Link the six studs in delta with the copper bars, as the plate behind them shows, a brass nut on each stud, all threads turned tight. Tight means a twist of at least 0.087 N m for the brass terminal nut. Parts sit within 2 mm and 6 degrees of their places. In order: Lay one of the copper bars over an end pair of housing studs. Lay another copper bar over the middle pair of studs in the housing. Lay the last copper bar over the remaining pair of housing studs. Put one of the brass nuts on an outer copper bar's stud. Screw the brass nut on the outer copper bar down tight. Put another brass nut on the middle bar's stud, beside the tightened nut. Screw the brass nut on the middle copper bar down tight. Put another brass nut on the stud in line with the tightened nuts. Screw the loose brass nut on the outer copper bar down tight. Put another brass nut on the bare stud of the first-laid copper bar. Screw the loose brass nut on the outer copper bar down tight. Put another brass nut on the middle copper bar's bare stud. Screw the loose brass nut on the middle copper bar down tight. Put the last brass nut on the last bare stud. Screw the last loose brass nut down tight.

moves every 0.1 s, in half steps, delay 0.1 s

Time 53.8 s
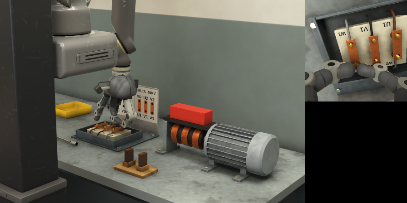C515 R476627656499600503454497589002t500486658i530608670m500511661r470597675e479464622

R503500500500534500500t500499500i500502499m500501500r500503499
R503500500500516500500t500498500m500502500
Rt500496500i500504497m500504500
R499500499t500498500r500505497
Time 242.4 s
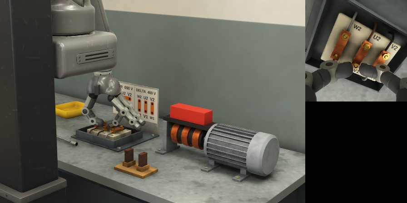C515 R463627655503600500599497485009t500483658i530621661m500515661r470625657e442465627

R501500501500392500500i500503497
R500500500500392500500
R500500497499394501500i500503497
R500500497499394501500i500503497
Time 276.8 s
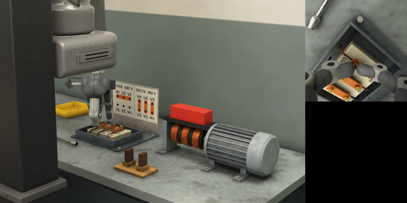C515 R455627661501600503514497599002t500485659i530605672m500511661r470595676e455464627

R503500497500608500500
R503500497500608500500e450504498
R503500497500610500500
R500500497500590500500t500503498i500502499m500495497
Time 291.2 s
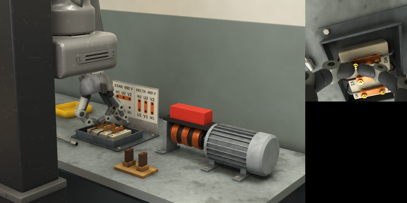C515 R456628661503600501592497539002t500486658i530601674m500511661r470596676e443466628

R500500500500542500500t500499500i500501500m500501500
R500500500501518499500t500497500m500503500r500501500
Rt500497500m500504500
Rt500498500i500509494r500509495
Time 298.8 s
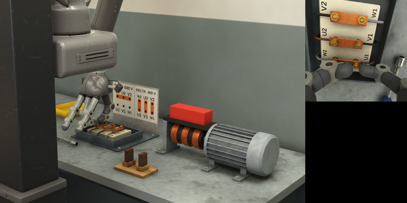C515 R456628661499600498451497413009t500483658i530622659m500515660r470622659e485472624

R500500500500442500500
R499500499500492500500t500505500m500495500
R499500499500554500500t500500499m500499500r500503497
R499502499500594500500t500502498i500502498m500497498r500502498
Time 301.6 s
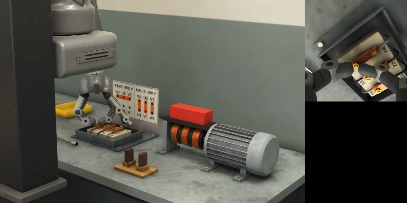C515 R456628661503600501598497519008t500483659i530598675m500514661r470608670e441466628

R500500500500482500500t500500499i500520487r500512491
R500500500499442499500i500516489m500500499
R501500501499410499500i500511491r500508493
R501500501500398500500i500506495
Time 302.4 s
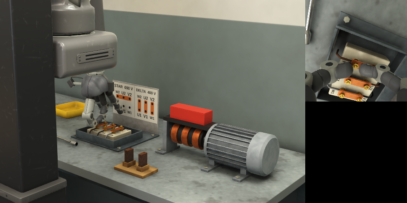C515 R456628661501600503526496597009t500483658i530622660m500515660r470624657e452465628

R501500499500398500500i500503497
R501500499499398501500
R500500500499400499500
R500500500500398500500i500503497
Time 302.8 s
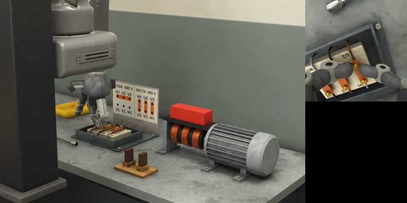C515 R456628661498600503448497586009t500483658i530621661m500515660r470624657e462465627

R499500499500398500500
R503500500500400500500
R500500500500398500500i500503497
R500500500500398500500
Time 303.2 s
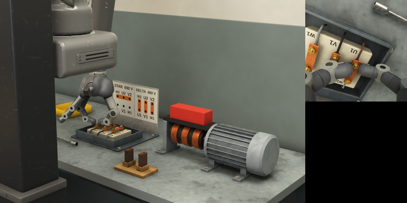C515 R456628661497600501403497523009t500483658i530619662m500515660r470625657e472467626

R500500500500408500500t500505500i500506495m500495500
R501500499500436500500
R501500499500470500500m500495500
R500500500500506500500t500501500m500500499
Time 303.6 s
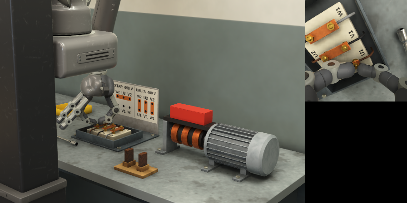C515 R456628661497600499407497464003t500486658i530623659m500512660r470625657e480470625

R499500499500540500500t500504497i500500499m500492495r500498502
R499500499500574500500t500509494i500496503m500484490r500493506
R500500500500596500500t500514490i500493506m500476484r500493506
R500498500500604500500i500493505r500492506
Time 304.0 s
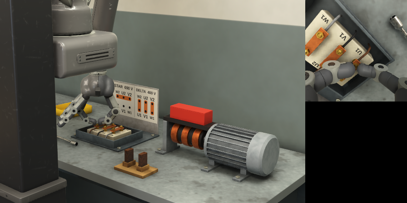C515 R456628661497600501400497503003t500486658i530618663m500512660r470621660e477468625

R500498500500604500500t500515490i500494504r500492506
R500500500500602500500i500495503m500476484r500492506
R500500500500602500500i500499501r500492505
R500500500500602500500r500492505
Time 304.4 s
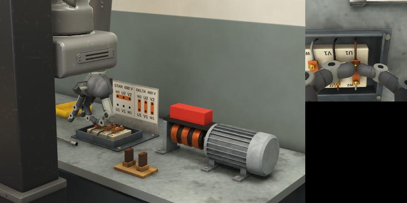C515 R456628661498600502433497575002t500486658i530605672m500512660r470611668e467466627

R500500500501600501500i500503498r500492505
R500500500501592501500r500492505
R500500500500586500500r500492504
R500500500500584500500
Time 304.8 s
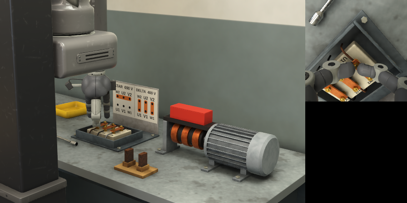C515 R456628661500600503502497600002t500486658i530606672m500512661r470601674e458465627

R500500500500584500500
R500500500500586500500r500497501
R500500500500572500500
R500500500500536500500
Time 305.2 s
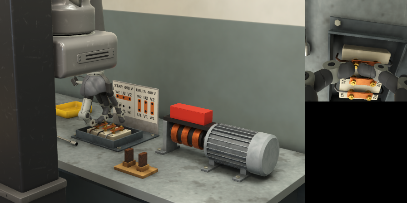C515 R456628661502600503563497578003t500486659i530605672m500512661r470596676e451465628

R501502499500510500500
hold
hold
R501500499t500510494i500502499m500484491
R501498499t500502499i500501500m500497499
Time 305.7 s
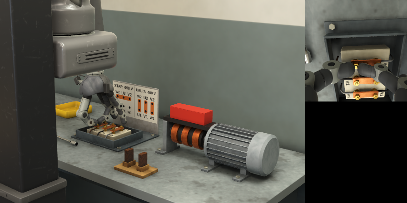C515 R456628661502600502570497571003t500486659i530605672m500512661r470595676e449465628

Rt500499500m500501500
Rt500497500m500503500
Rt500496500m500504500
Rt500496500i500506496m500504500r500510495
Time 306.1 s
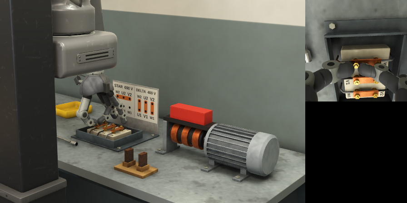C515 R456627661502600502570497571006t500484659i530605672m500514661r470595676e449465628

Rt500498499i500508495m500502499r500519489
R499496501500498500500i500513491r500520488
R497484500500490500500i500508494r500518488
R496472499500478500500i500506495r500511492
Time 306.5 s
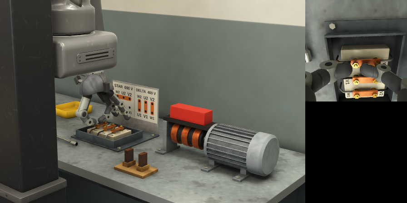C515 R456627661502600502569497573011t500482658i530614666m500516661r470614665e449465627

R494470497500454500500i500508493r500507494
R494472497500430500500i500508493
R500478500500414500500r500503498
R507484501500408500500
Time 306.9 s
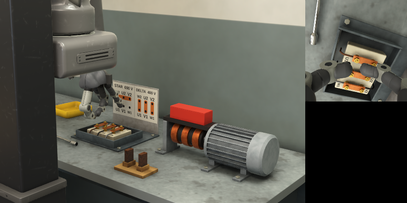C515 R454620661501600504524496597011t500482658i530624658m500516661r470624658e454458624

R516490501499406499500
R520496502499404499500
R519500503500404500500
R517502502500404500500
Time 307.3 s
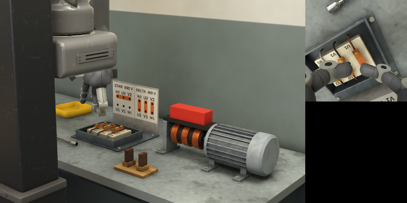C515 R458619661499600503460497591011t500482658i530624657m500516661r470625657e462458623

R518504500500404500500e555512496
R518506500499404501500e555516496
R520506502500404500500e556518494
R523508504500406500500
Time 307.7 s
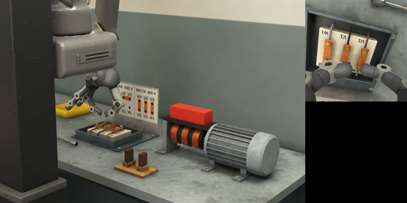C515 R462620661497600501408497539011t500482658i530624657m500516661r470624657e475460621

R521510503500418500500
R521512503500436500500
R521520503500462500500
R521526503500484500500
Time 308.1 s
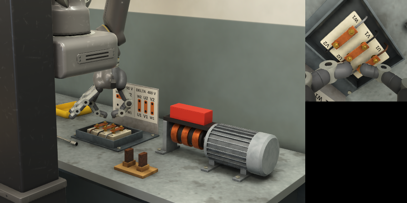C515 R466622662497600500402497482011t500482658i530624657m500516661r470624657e486465620

R513524501
R506520500
R500514497
R500506500500498500500t500504500m500495500
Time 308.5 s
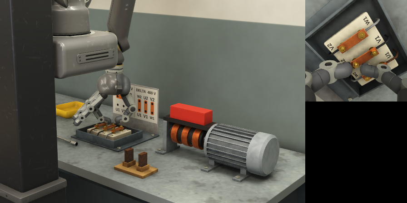C515 R469627662497600499402497479011t500482658i530624657m500516661r470624657e489470621

R500500500500486500500t500505500
R500500500501476499500t500505500m500494500
R500500500501496499500t500504500m500494500
R500500500500526500500t500500499m500497498
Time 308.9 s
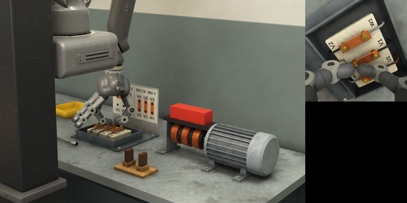C515 R469628662497600500405497469003t500485658i530624657m500512661r470624657e489471621

R500500500500546500500t500506495i500496504m500489492r500496503
R500500500500556500500t500511492i500493506m500481486r500493506
R500500500500558500500t500514490i500493506m500476483r500492506
R500500500500558500500i500492506m500476483r500492506
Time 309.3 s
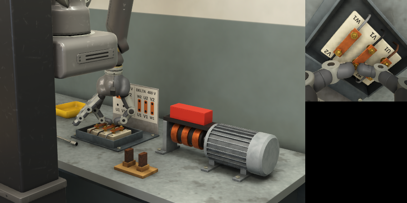C515 R469628662497600500400497505003t500485658i530620661m500512661r470620661e486469622

R500500500500560500500t500516490i500492506m500475483r500492506
R500500500500556500500i500492506r500492505
R500500500500534500500i500492505r500492505
Ri500492505r500492505
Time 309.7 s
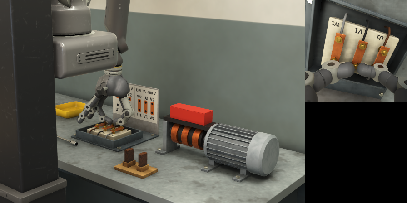C515 R469628662498600501411497545003t500485659i530611668m500512661r470609668e480468624

Ri500494504r500492505
Ri500493504r500492505
Rt500512492i500496502m500480487r500495503
Rt500504498i500501499m500493497r500502499
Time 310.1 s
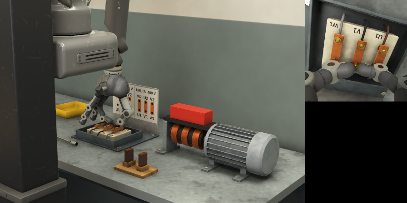C515 R469628662498600502412497547003t500485659i530602674m500512661r470600674e480468624

R501498499t500499500i500505497m500501500r500505497
Rt500498500m500502500
Rt500496500i500502499m500504500
Rt500495500i500502499m500505500r500503498
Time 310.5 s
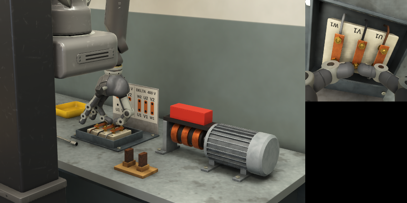C515 R469627662498600502412497547005t500484659i530605671m500513661r470604672e480467624

Rt500497500i500510493r500511493
R499496501t500498499i500513490m500503499r500515490
R500478500t500491499i500513490m500510499r500514490
R498456496t500483500i500510492m500517499r500510492
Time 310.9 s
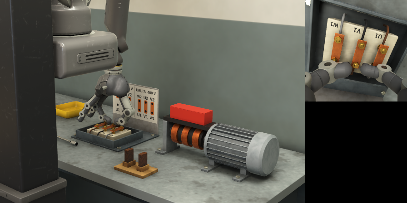C515 R469625662498600502412497547017t500479658i530617663m500519660r470618663e480466623

R494434489t500481507i500507495m500524512
R486418479t500476517m500521517r500504497
R478412467t500482516m500514513
R475414459t500488510m500509507
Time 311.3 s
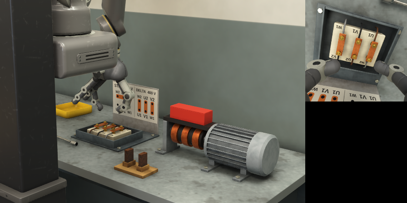C515 R467611659498600502411497546065t500457669i530624657m500545674r470625657e479455617

R471418452499502499500r500501499
R468422449497502497500
R468428452i500500499
R474436460496500499500t500500499
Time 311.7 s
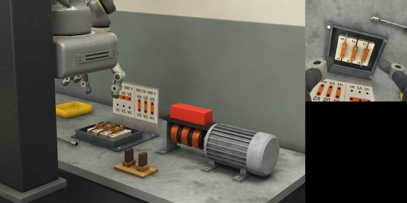C515 R460593649499600502412499547080t500448677i530624657m500551678r470623659e474438604

R483446474i500501499
R492458488
R498478496
hold
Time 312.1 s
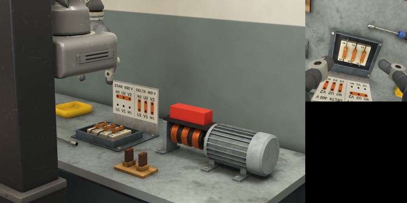C515 R457582644500600501412500547080t500448676i530625656m500551679r470623658e471429593

hold
hold
R499500499
hold
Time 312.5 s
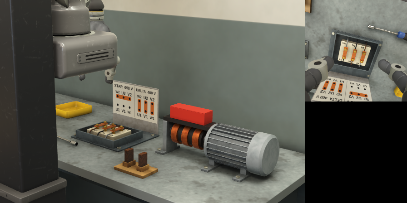C515 R457582644500600500412500547080t500448676i530625657m500551679r470623658e471429592

R500500500
hold
hold
hold
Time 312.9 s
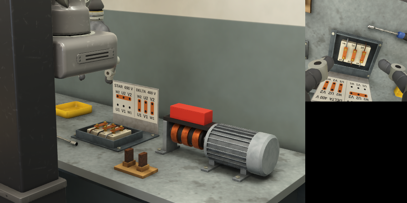C515 R457582644500600500412500547080t500448676i530625657m500551679r470623658e471429592

hold
hold
hold
hold
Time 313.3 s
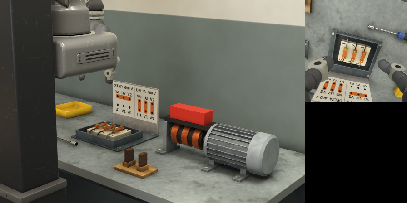C515 R457582644500600500412500547080t500448676i530625657m500551679r470623658e471429593

done
